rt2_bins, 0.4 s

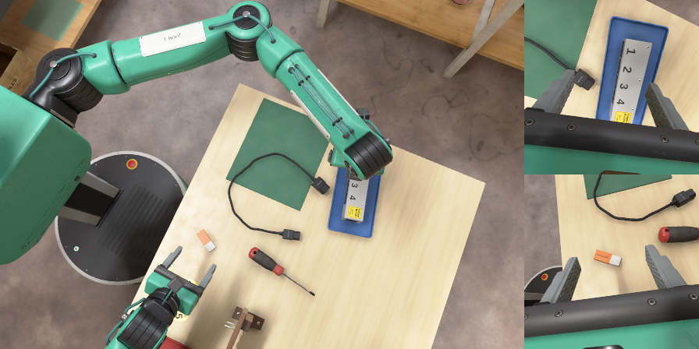R 486 47 146, -3 73 -68, 100 4 0, 80. L 693 435 156, -5 20 -98, 95 30 1, 88. Camera 637 116 1120, -12 19 -98, 87 50 -1

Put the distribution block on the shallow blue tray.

1 128 128 128 128 128 128 70 128 128 128 128 128 128 51
